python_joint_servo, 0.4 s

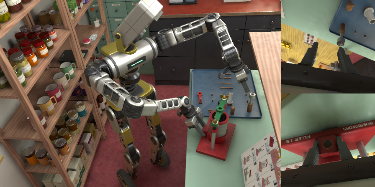R joints 86 -2 -114 85 -130 54 -99, 484 120 919, 51 26 -82, -45 89 0, 39. L joints 120 55 -119 96 -98 78 -87, 529 358 1107, 33 26 -91, -78 62 -11, 46. Torso joints 482. Base. Camera 1108 -613 2031, -65 39 -65, 60 79 -11
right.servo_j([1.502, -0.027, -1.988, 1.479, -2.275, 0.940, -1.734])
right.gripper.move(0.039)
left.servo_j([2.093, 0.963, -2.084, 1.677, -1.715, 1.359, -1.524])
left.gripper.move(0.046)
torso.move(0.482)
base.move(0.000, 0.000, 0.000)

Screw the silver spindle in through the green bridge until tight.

right.servo_j([1.503, -0.025, -1.987, 1.480, -2.273, 0.938, -1.736])
right.gripper.move(0.027)
left.servo_j([2.055, 1.117, -2.152, 1.668, -1.867, 1.192, -1.917])
